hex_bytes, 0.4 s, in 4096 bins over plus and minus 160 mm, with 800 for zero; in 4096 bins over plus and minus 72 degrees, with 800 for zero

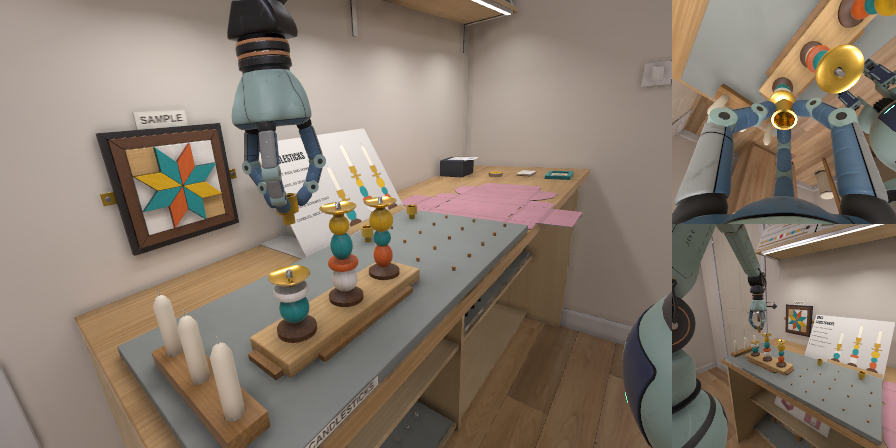R -74 94 412, 1 100 0, 84 -1 -54, 23, tips 0 -19 146, 18 9 146, -16 10 145. Base. Camera 1109, -3 31 95, 100 9 0

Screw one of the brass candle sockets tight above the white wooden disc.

6DA8909DE8017FF76FF19800800800800800800800800800800800800
